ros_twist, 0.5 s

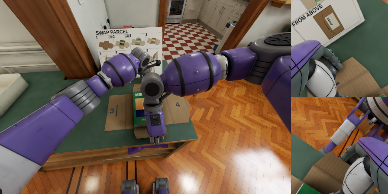R 320 -58 50, 21 0 -98, -97 -9 -21, 57, tips 15 10 124, 21 82 125, 4 83 125, -12 84 122. L 617 -36 26, -29 -12 -95, -96 -1 29, 56, tips 15 -10 124, 21 -83 125, 4 -81 125, -13 -83 122. Base. Camera 169 -3 475, 61 -3 -79, -5 -100 0

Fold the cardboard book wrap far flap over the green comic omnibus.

right_twist: {linear: {x: -0.059, y: -0.004, z: -0.020}, angular: {x: 0.00, y: 0.00, z: 0.00}}
right_gripper: {position: 0.057}
right_thumb: {thumb_x: 0.000, thumb_y: 0.000, thumb_z: 0.000}
right_index: {index_x: 0.000, index_y: 0.003, index_z: 0.000}
right_middle: {middle_x: 0.000, middle_y: 0.000, middle_z: 0.000}
right_ring: {ring_x: 0.000, ring_y: 0.000, ring_z: 0.000}
left_twist: {linear: {x: 0.000, y: 0.000, z: 0.000}, angular: {x: 0.00, y: 0.00, z: 0.00}}
left_gripper: {position: 0.063}
left_thumb: {thumb_x: 0.000, thumb_y: 0.000, thumb_z: 0.000}
left_index: {index_x: 0.000, index_y: 0.000, index_z: 0.000}
left_middle: {middle_x: 0.000, middle_y: -0.004, middle_z: 0.000}
left_ring: {ring_x: 0.000, ring_y: 0.000, ring_z: 0.000}
cmd_vel: {linear: {x: 0.000, y: 0.000}, angular: {z: 0.000}}
